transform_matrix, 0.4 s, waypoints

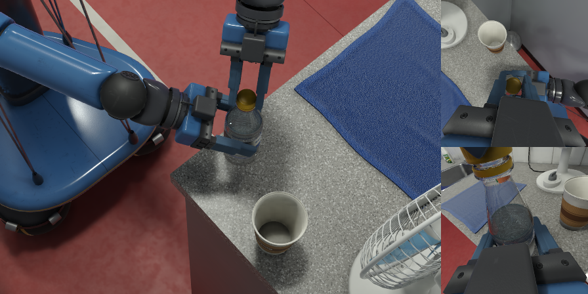R 638 112 97, 70 63 -34, 67 -75 0, 63. L 632 101 226, 38 -46 -81, -77 -64 0, 30. Camera 983 -290 1232, -29 28 -92, 66 75 2
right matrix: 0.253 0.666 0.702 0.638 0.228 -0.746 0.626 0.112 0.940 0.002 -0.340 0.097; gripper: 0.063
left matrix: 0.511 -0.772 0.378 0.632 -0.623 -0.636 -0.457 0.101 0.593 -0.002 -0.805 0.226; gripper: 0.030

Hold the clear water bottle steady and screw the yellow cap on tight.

right matrix: 0.253 0.666 0.702 0.638 0.225 -0.746 0.627 0.111 0.941 -0.001 -0.339 0.097; gripper: 0.059
left matrix: 0.157 -0.981 0.116 0.629 -0.791 -0.195 -0.580 0.100 0.591 -0.001 -0.806 0.224; gripper: 0.021
